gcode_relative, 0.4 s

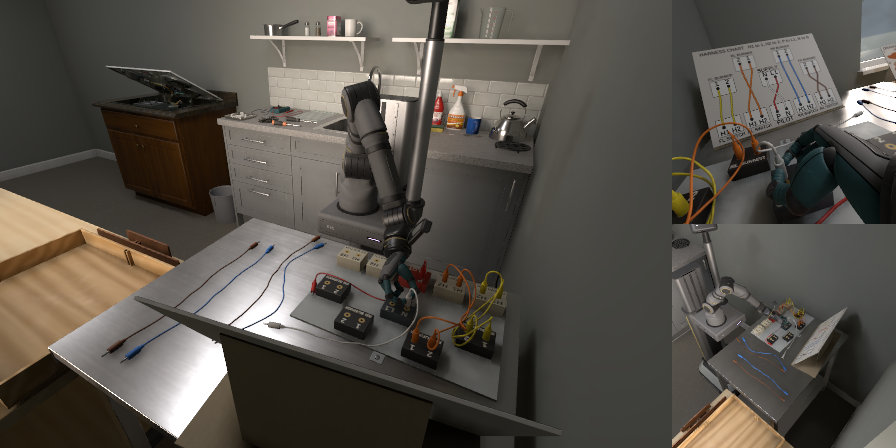R 491 313 149, 41 73 -55, 87 -50 0, 2, tips 16 29 90, 15 49 91, 6 38 53. Base. Camera 1020 419 621, -77 -41 -49, -47 88 1

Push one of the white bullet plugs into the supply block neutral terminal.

G91 G1 X0.0 Y0.0 Z0.0 A0.0 B0.0 C0.0 S0.0
M100 (thumb) 0.8 6.2 -3.9
M100 (index) 1.3 -5.0 -4.6
